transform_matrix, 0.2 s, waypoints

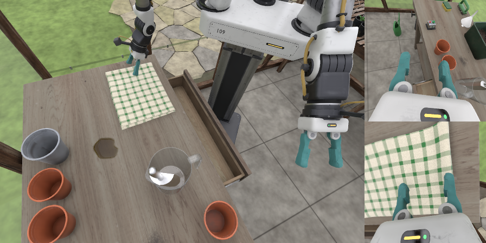R 282 -451 939, 35 -27 -90, -65 -76 -3, 72. L 572 203 1164, 75 31 -58, 37 -93 0, 59. Camera 801 -39 1511, -50 -15 -85, -36 93 5
right matrix: 0.671 -0.653 0.352 0.282 -0.593 -0.757 -0.273 -0.451 0.445 -0.026 -0.895 0.939; gripper: 0.072
left matrix: 0.540 0.373 0.754 0.572 0.213 -0.928 0.306 0.203 0.814 -0.004 -0.581 1.164; gripper: 0.059

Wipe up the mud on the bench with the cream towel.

right matrix: 0.649 -0.697 0.305 0.284 -0.630 -0.717 -0.298 -0.451 0.426 0.001 -0.905 0.930
left matrix: 0.541 0.374 0.754 0.573 0.214 -0.927 0.307 0.202 0.814 -0.004 -0.581 1.164
